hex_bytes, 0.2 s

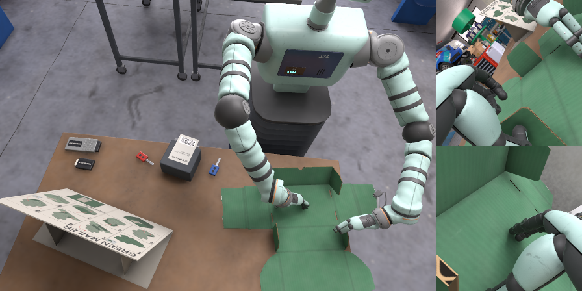R 303 1009 362, 2 100 -1, 100 -2 5, 81, tips 13 -8 103, 17 89 104, 3 90 105. L 446 958 262, -37 92 -10, 89 38 25, 25, tips 14 -13 91, 13 -65 92, 5 -37 62. Base. Camera 1023, 4 86 52, 100 -4 0

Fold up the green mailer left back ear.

8008008008008008000008008008008008008008008008008367388D27427DC7A4B287FA7FF7F4800800800800800800800800800
